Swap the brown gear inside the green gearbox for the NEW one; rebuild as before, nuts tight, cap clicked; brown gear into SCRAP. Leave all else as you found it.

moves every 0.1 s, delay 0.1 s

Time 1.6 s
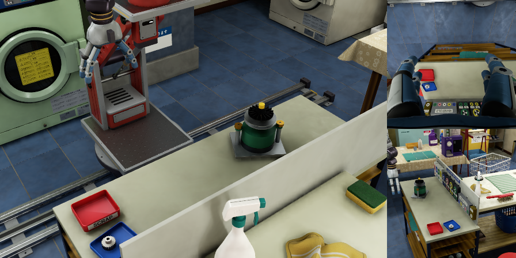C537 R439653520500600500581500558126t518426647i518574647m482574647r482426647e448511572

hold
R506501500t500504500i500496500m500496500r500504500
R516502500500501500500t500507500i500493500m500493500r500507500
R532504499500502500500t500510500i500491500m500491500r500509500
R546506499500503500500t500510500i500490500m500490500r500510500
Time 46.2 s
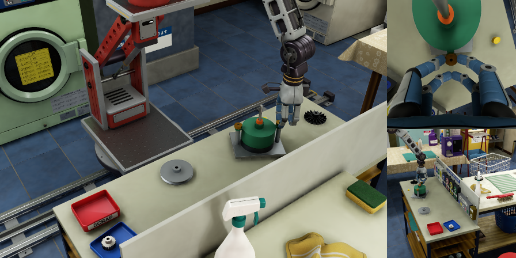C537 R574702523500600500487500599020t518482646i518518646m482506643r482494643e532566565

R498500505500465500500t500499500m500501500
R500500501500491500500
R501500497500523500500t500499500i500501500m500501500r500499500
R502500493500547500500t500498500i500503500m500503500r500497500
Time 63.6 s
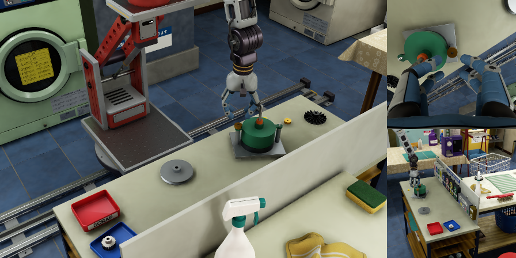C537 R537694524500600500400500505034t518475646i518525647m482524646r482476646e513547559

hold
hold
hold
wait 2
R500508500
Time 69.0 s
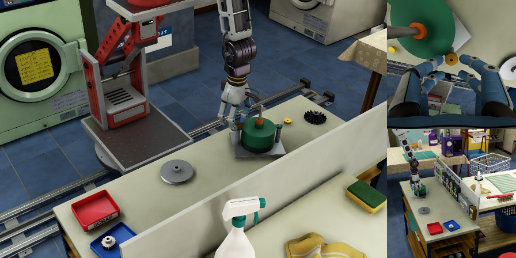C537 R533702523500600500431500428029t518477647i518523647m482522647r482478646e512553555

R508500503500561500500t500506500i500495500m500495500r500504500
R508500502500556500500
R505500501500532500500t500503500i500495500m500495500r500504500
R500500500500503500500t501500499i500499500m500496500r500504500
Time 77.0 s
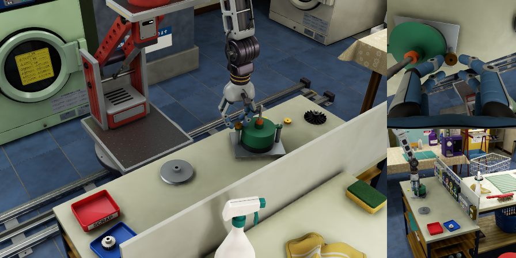C537 R536702524500600500401500486024t518480647i518520647m482520647r482480646e514553556

R500500500500503500500t500500499i500500499m500495500r500504501
R495500499500472500500r500504501
R492500498500451500500t500506498i500494498m500496498r500504498
R491500497500441500500t500512497i500485496m500489495r500510495
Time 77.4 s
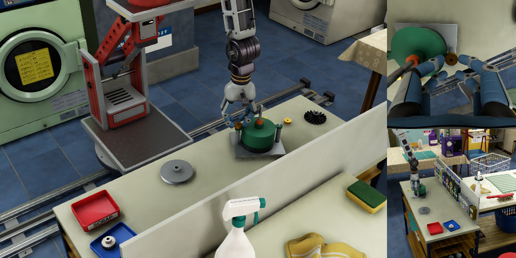C537 R535702524500600500403500476024t518480647i518520646m482515647r482484647e514553557

R492500495500440500500t500517494i500480493m500483492r500516492
R493500493500440500500i500480492
R495500492500439500500m500492496
R497500491500439500500m500493497
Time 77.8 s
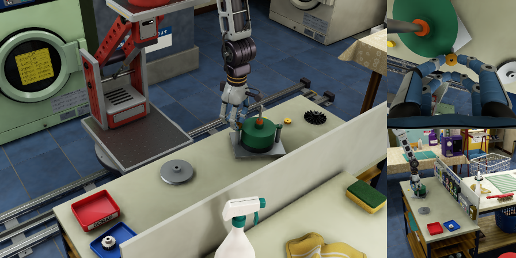C537 R532702521500600500457500410019t519482647i518518646m482505642r482493642e512553555

R499500491500439500500r500507497
R501500491500439500500
R503500491500440500500
R505500492500440500500
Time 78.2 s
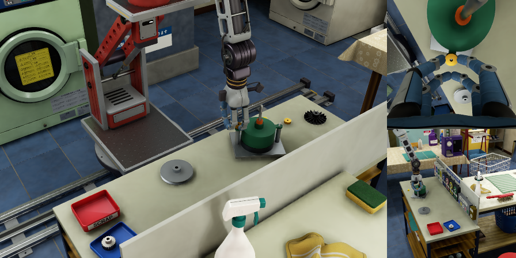C537 R532702518500600500544500410019t519483647i518518646m482505642r482493642e511554554

R506500494500439500500
R508500495499439500500
R509499497499439500500t500511496i500485495m500495498r500506498
R509499499500440500500t500504498i500495498m500498499r500502499
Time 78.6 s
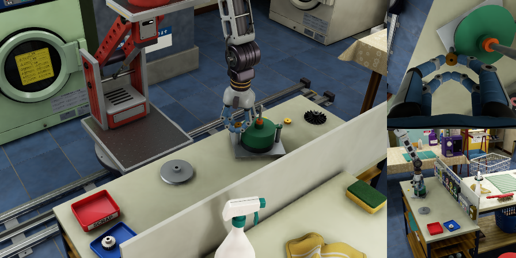C537 R535702515500600500597500478019t519483647i518518646m482505642r482493642e511555553

R509500501500444500500t500499500i500501500m500501500r500499500
R505500501500468500500
R500500500500497500500t500499500m500501500r500499500
R495500499500528500500i500501500m500501500r500499500
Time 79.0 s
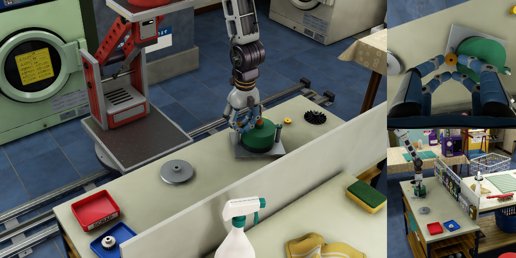C537 R538702515500600500593500537023t519481647i518520646m482507643r482492643e513556554

R492500499500550500500t500497500i500503500m500503500r500497500
R491500500500559500500t500495500i500505500m500509502r500492502
R491500502500560500500t500497500i500505500m500512503r500490503
R492500505500560500500i500502500m500511503r500490503
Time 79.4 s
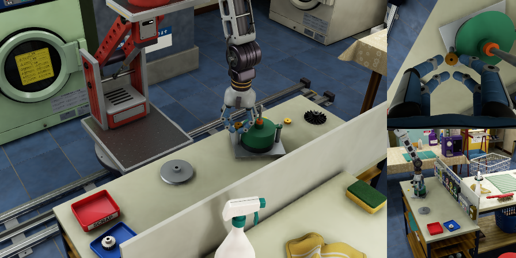C537 R535702515500600500595500468031t519477647i518523646m482512644r482487644e512556554

R494500506500561500500i500499500m500508502r500493502
R495500507500561500500
R496500508500560500500m500503501
R498500509500560500500r500498500
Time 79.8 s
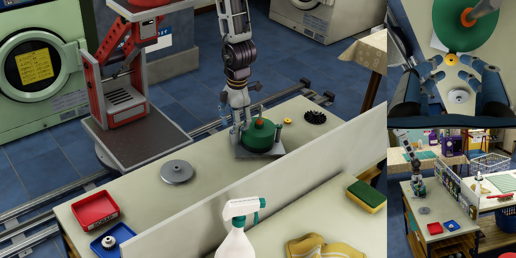C537 R532702518500600500534500406031t519476647i518524646m482521646r482479646e511554554

R500500510500561500500r500499500
R503500509500561500500
R505500508500560500500
R506500507500560500500
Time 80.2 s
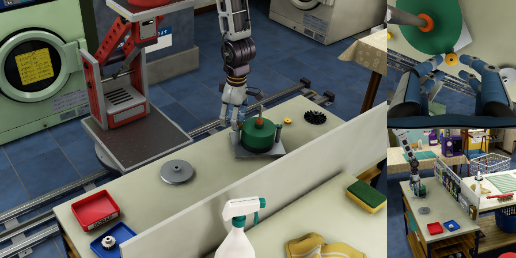C537 R532702522500600500448500414031t519476647i518523646m482522647r482477646e512553555

R507500505500561500500t500503500i500499500m500498500r500501500
R508500503500561500500t500506500i500496500m500495500r500504500
R509500502500557500500i500496500m500495500
R506500501500536500500i500496500m500495500r500504500
